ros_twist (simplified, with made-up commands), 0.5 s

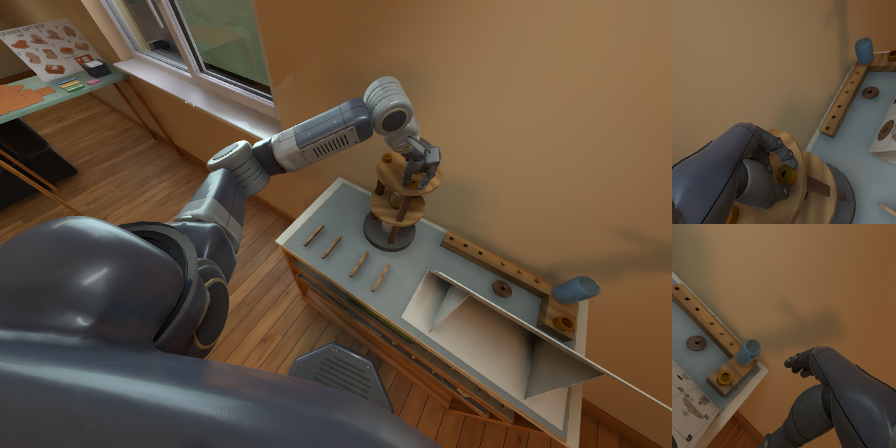R 392 -572 301, 0 0 -100, 100 0 0, 96, tips 15 -12 123, 21 106 124, 4 106 125, -13 107 122, -28 104 102. L 546 7 324, 0 0 -100, -74 67 0, 2, tips 3 -34 124, 27 -57 126, 7 -44 69, -10 -42 62, -21 -41 56. Base. Head 23 55. Camera 99 27 723, 53 23 -82, 39 -92 0

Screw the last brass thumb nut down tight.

right_twist: {linear: {x: 0.000, y: 0.000, z: 0.000}, angular: {x: 0.00, y: 0.00, z: 0.00}}
right_gripper: {position: 0.096}
right_thumb: {thumb_x: 0.000, thumb_y: 0.000, thumb_z: 0.000}
right_index: {index_x: 0.000, index_y: 0.000, index_z: 0.000}
right_middle: {middle_x: 0.000, middle_y: 0.000, middle_z: 0.000}
right_ring: {ring_x: 0.000, ring_y: 0.000, ring_z: 0.000}
right_little: {little_x: 0.000, little_y: 0.000, little_z: 0.000}
left_twist: {linear: {x: 0.000, y: 0.000, z: 0.000}, angular: {x: 0.00, y: 0.00, z: 0.00}}
left_gripper: {position: 0.014}
left_thumb: {thumb_x: 0.007, thumb_y: 0.029, thumb_z: 0.002}
left_index: {index_x: -0.009, index_y: -0.028, index_z: 0.003}
left_middle: {middle_x: 0.000, middle_y: 0.000, middle_z: 0.000}
left_ring: {ring_x: 0.000, ring_y: 0.000, ring_z: 0.000}
left_little: {little_x: 0.000, little_y: 0.000, little_z: 0.000}
cmd_vel: {linear: {x: 0.000, y: 0.000}, angular: {z: 0.000}}
head: {pan: 0.00, tilt: 0.00}
